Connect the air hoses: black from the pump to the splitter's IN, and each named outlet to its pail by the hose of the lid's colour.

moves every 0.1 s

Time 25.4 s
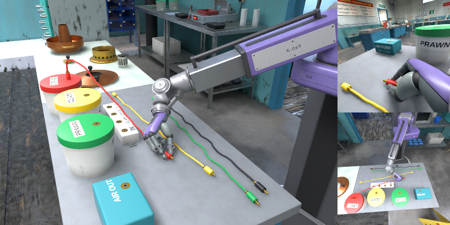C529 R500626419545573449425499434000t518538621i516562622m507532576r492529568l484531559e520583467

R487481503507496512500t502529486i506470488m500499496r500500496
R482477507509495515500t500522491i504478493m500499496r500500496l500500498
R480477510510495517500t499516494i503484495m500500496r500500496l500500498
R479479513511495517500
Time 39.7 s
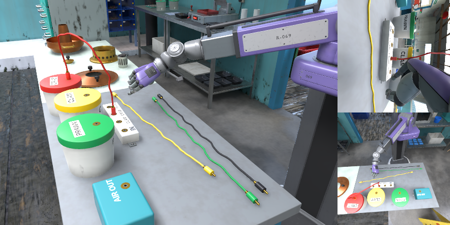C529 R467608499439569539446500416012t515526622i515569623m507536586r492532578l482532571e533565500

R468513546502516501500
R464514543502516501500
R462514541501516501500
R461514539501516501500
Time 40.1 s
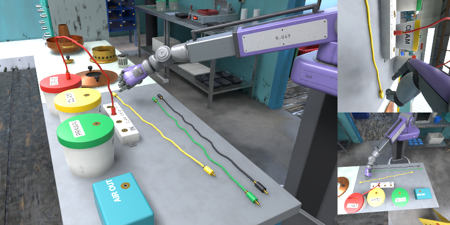C529 R453614519450568553428500431012t515526622i515569623m507536586r492532578l482532571e520570507

R463514534501514502500
R471513525501511502500
R481511515501508501500
R491506507
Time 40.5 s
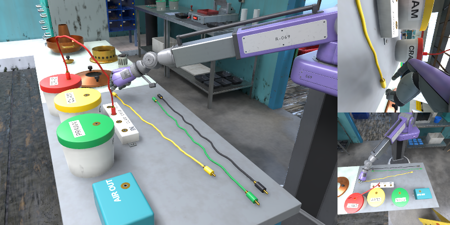C529 R442619531457567561418500443012t515526622i515569623m507536586r492532578l482532571e508576511

hold
hold
R500499499
hold
R501502500
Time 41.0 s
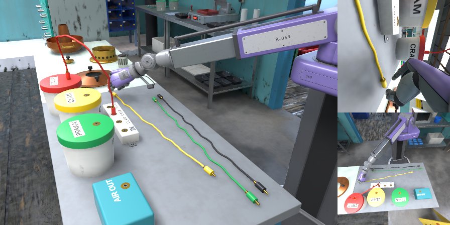C529 R441620531458567562417500444012t515526622i515569623m507536586r492532578l482532571e507576511

R503507502
R504511502
R504512502
R504510502
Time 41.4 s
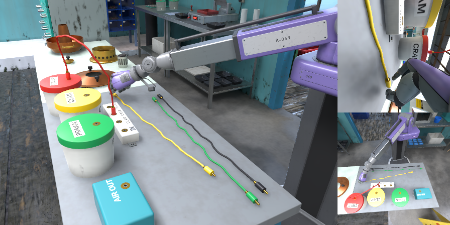C529 R442624532458567562417500444012t515526622i515569623m507536586r492532578l482532571e508580512

R506507503
R507505504
R507504504
R505503503
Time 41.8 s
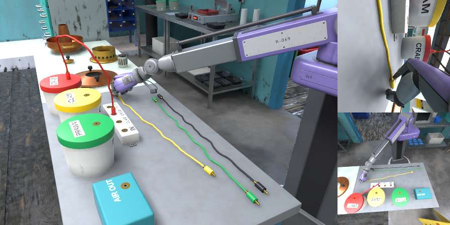C529 R444626533458567562417500444011t515527621i515570623m507536586r492532578l482532571e509582513

hold
hold
Rt502498501
Rt503497501
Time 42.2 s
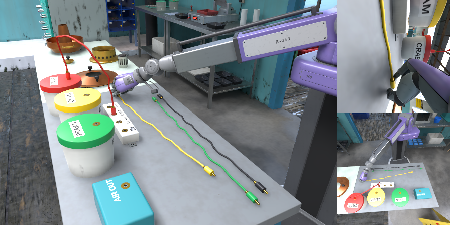C529 R445627533458567562417500444010t513528621i515570623m507536586r492532578l482532571e510582513

Rt502499501i500496499
Rt502503501i501493499
hold
Rt502504500i500499500
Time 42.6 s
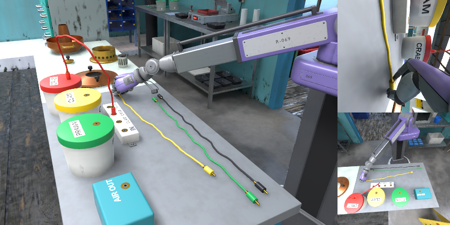C529 R445627534458567562417500444005t513530622i516564622m507536587r492532578l482532571e510582513

Rt502505500
Rt502505500
Rt502505500
Rt502505500
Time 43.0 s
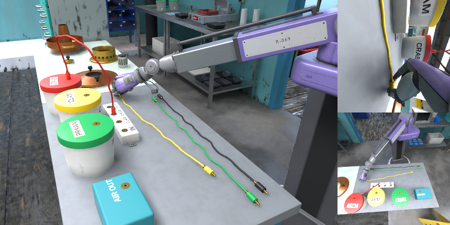C529 R445627534458567562417500444002t513533622i515565622m507536587r492532578l482532571e510582513

Rt502505500
Rt502506500i500499500
Rt502506499
Rt503506498
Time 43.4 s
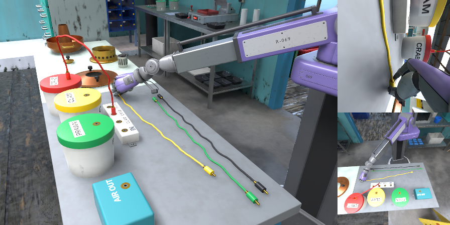C529 R445627534458567562417500444000t512536623i515565623m507536587r492532578l482532571e510582513

Rt504518492i502485496m500499497r500499496l501500497
Rt506529484i505472490m500498496l502499496
Rt507531482i506468487m500498496r500499496
R500500500t506530483i506468487m500498496r500499496l502499496
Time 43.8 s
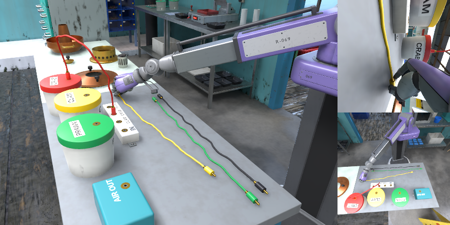C529 R445627533458567562417500444000t513539621i516563622m507535584r492531575l483531567e510582513

Rm500498496r500499496l502499496
Ri506470488m500498496r500499496l501499496
Rm500498496r500499496l501499496
hold
R501498500499500500500m500499496r500499496l501500497
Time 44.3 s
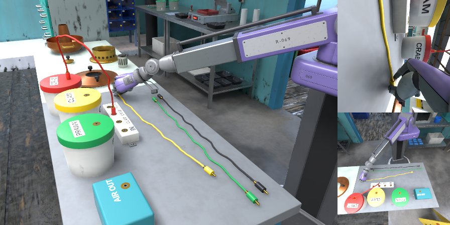C529 R445627533458567562417500444000t513539621i516563622m507534581r492529570l484530561e510582513

R502493499496501499500
R505485496492503499500t505526486i505472490m500499496r500499496
R508477491488506499500t503518491i503481494m500499496r500500496l500501498
R510471488485508499500t503512495i502487497m500499496r500500496
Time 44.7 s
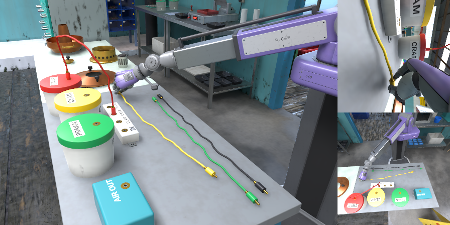C529 R446622532461573557415496447000t513539621i516563622m507534577r492528567l484530558e511577513

R511468486482508498500m500499496
R511468485481508498500m500499496r499500497
R511469484481509498500m500499496
R510469483482509499500
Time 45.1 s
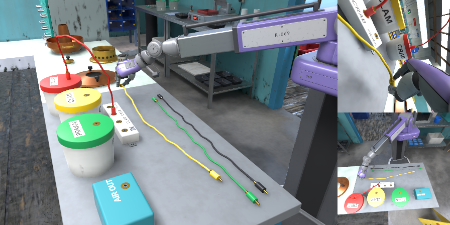C529 R451611526469585541410486460000t514538621i516563622m507533572r492529564l483531556e514564512

R509470482482508498500
R508470481482508498500
R507471480481508498500
R506472479481509499500
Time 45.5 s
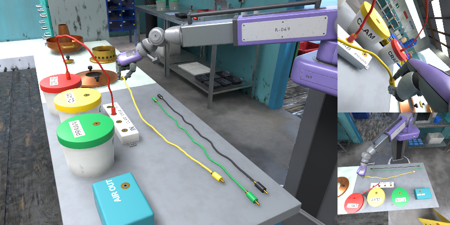C529 R454600518474594523405480474000t514538621i516563622m507532571r492529564l483531556e516554510

R505472478481509499500
R503473477482509498500
R502474476482508498500t502515494i502485496m500500499
R500477476482508498500t502513495i502487497
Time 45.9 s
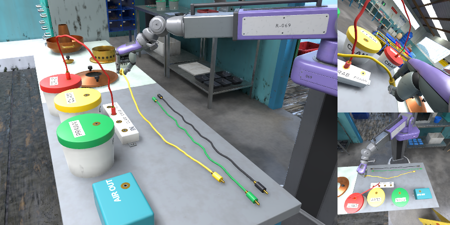C529 R455590508478598502403478491000t513538621i516563622m507532571r492529564l483531556e517545507

R498477475481508499500
R495479473481508499500
R492482472481508499500
R489485472481509498500
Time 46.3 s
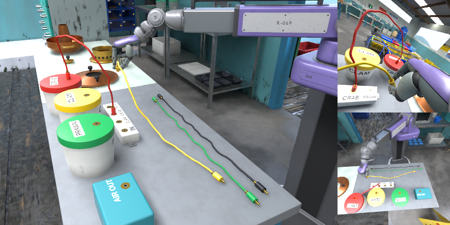C529 R453582497479596480402480507000t513538621i516563622m507532570r492529564l483531556e516539503

R487488473482509498500t504515494i502485496
R484491472482508499500t504513495i502487497
R482495472481508499500t504517493i502484495
R480499475481508499500t504520492i503480494
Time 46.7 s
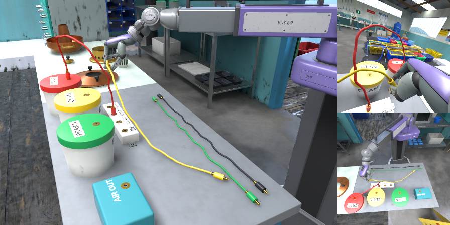C529 R447578486477589460404486523000t513538621i516563622m507532570r492529564l483531556e511539498

R478502476481509498500t503513495i501487497m500500499
R477506477482509498500t504513495i502488497
R477509479483508499500
R481509483485507500500t505514495i502488497
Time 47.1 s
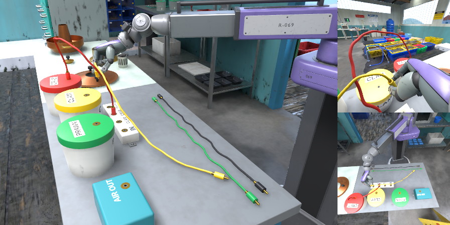C529 R438580476474577442407495536000t512537622i516562622m507532569r492529564l483531556e503543494

R487508488489505500500
R494505493493503499500
hold
hold
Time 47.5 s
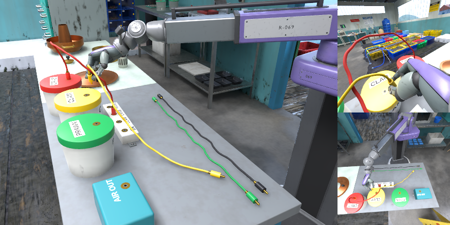C529 R434583473472571435409500541000t513538622i516563622m507532569r492529564l483531556e500547492

hold
hold
hold
hold
R501499501
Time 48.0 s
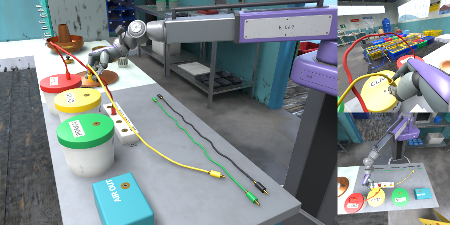C529 R434583473472571436409500541000t513538622i516563622m507532569r492529564l483531556e500547492

hold
hold
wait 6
R500500498497500500500
R499501495495500500500t506514495
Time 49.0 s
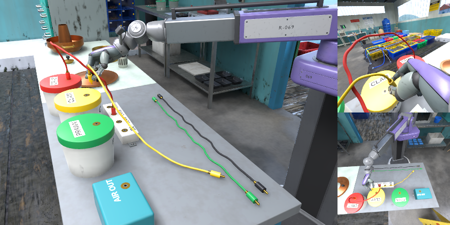C529 R434583473472570435409501541000t513538622i516563622m507532569r492529564l483531556e500547493

R497503492490500500500
R496505488486500500500
R495507486484500500500
R495507486484500500500
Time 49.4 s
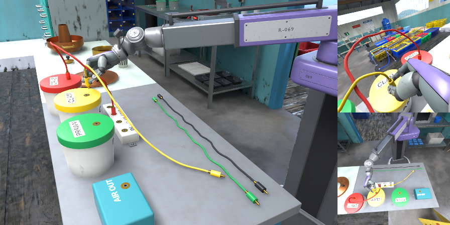C529 R432585467472557423409508540000t514537622i516563622m507532569r492529564l483531556e498552493

R497508490488500500500
R498509494492500499500
R500506497496500500500
hold
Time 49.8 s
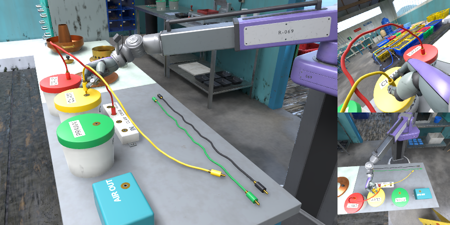C529 R431587465472549418409513539000t514537622i516563622m507532569r492529564l483531556e496558493

hold
hold
hold
Rt503514495
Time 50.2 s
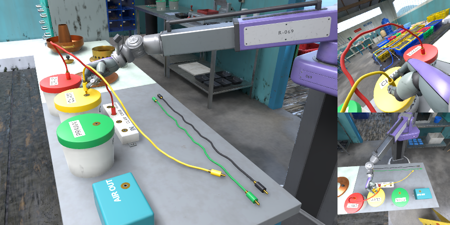C529 R431587465472549418409512539000t515537622i516563622m507532569r492529564l483531556e497558493

hold
hold
hold
hold
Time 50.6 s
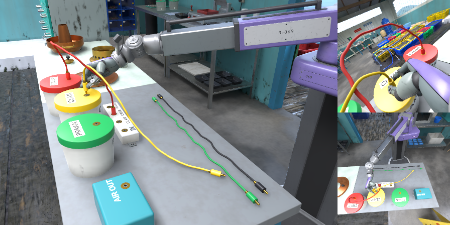C529 R431587465472549418409512539000t514537622i516563622m507532569r492529564l483531556e497558493

hold
R501499500502500501500
R501499499504500502500
R501499499506500502500
R501501499506500502500
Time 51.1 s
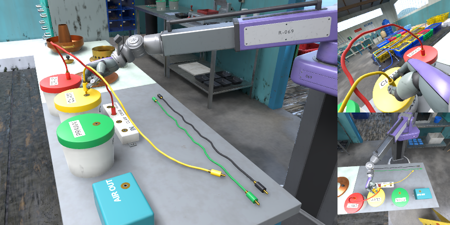C529 R431588465471552420408509539000t514537622i516563622m507532569r492529564l483531556e497558492

R501503500
R501505500
R501505499
R501505499
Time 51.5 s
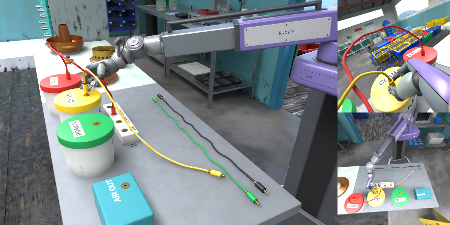C529 R431590465470554422408507540000t514537622i516563622m507532569r492529564l483531556e497559491

R501506499
R501507499t503517493i502484495
R501506499t502520491i503481494
R501505499t501523489i503477492
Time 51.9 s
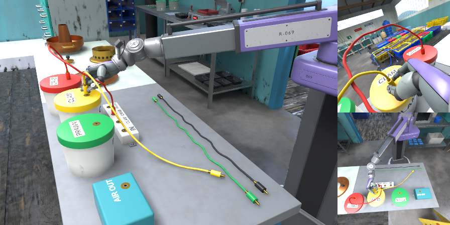C529 R431591465470554422408507540000t516537622i517563622m507532569r492529564l483531556e497561491

Rt502526487i503474490
Rt502529485i504471488
Rt503530484i505469487
hold
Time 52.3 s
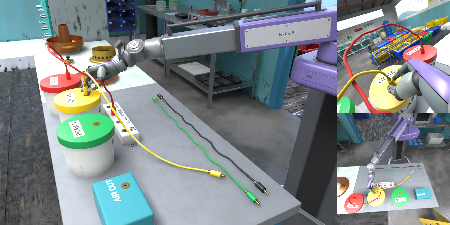C529 R431592465470554422408507540000t516538622i516562622m507532569r492529564l483531556e497561491

hold
hold
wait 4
R501503499
R501504499
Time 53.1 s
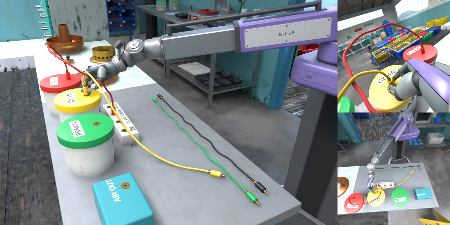C529 R431592465470554422408506540000t515538622i516562622m507532569r492529564l483531556e497561491

R501506499t502529484
R501508498
R501510498
R501511498
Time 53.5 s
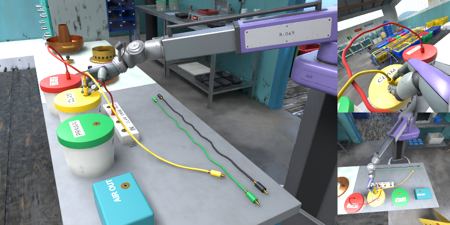C529 R432593465470554422408506540000t515539622i516563622m507532569r492528564l483531556e497563491

R501511498t505531482i505470488
R501510498
R501510498
R501510498500500499500
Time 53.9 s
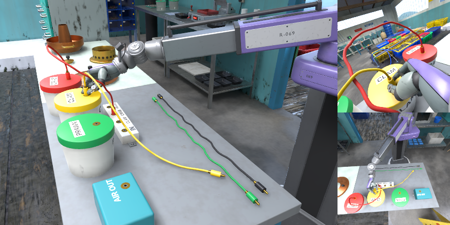C529 R432594465469555422408505540000t517540621i516564622m507532569r491528564l483531556e497563491

hold
hold
R500507498
R500504499t502523488i503476492l500500501
R501501499t501508497i501492498r500500499l500500501
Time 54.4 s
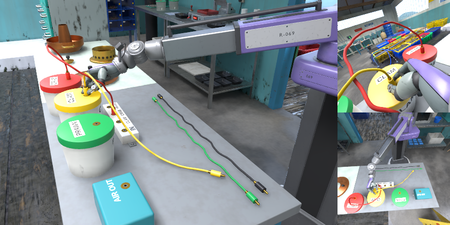C529 R432593465470555422408505540000t516539621i515564622m507532569r492528564l482530556e498563491

R501498500t501500500i501500500r499500500l501500500
R501497500t501499500i501500500r499500500l501500500
Ri501500500r500500499
R501497500t500500499i500501500r500500499
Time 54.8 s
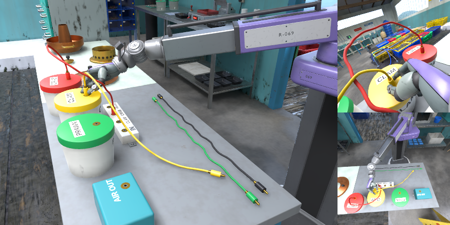C529 R432593465470555422408506540000t517537622i516566623m507532569r491528564l482530556e498562491

R501497501t500498499i500502500
R504496507t500492500i499506500m500500504r500500503l500500504
R507494514t499489500i499506500m500501507r500501506l500501509
R514485521500496501500t499491501m500502512l500500507
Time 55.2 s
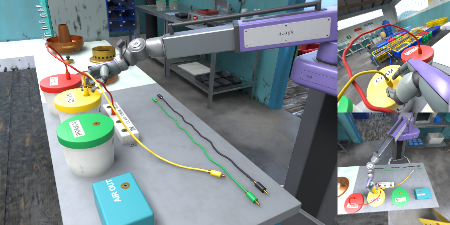C529 R433591468470555422408507540009t516529621i516572623m507533574r492529569l482531561e499561493

R522476522501492501500i499501500m500502508r500502508l500501509
R536474513502487501500i499499500r500502506l500501505
R548480499502483501500i500498500m500501503r500502506l500502504
R555488486502480502500i500497500m500501503l500501502
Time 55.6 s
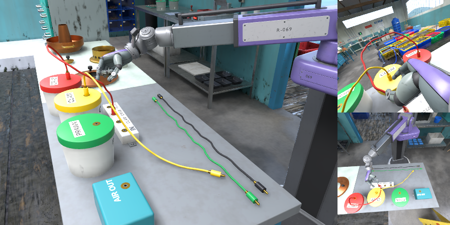C529 R448583471483556419403504523012t515526622i515572623m507534582r492531577l482532568e507554502

R556495480502479502500i500497500l500501503
R555501475502479502500m499501503
R553505472502479502500m499501503
R553508469502479502500
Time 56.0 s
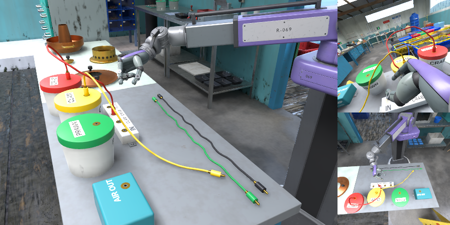C529 R469584462503559419400501496012t515526622i515569623m506536585r492531578l482532570e519553500

R551509467502479501500m500501502
R550511465502479501500
R548513464502479501500
R547515462503479502500
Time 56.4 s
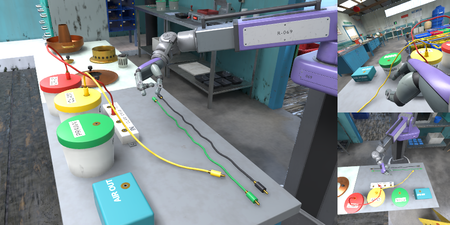C529 R489588449523561424405499470012t515526622i515569623m506536587r492531578l482532570e527556494

R546515460503479502500
R543517460502479502500
R542518459502479501500
R541520457502479501500
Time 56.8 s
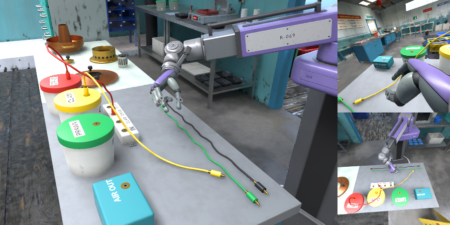C529 R506595434540564435416498446012t515526622i515569623m506536587r492531578l482532570e532560483

R540521456503479501500
R538523455503479502500
R535523454503480502500
R533525453502480502500
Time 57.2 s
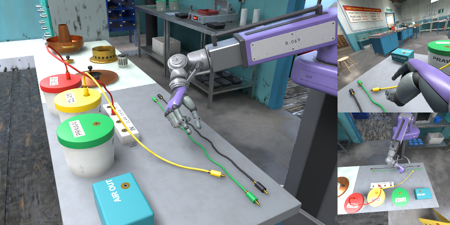C529 R521603417554568450434498425012t515526622i515569623m506536587r492531578l482532570e534565468

R531527453502480501500
R529531454502480501500
R525533458502481502500
R518529469502485502500
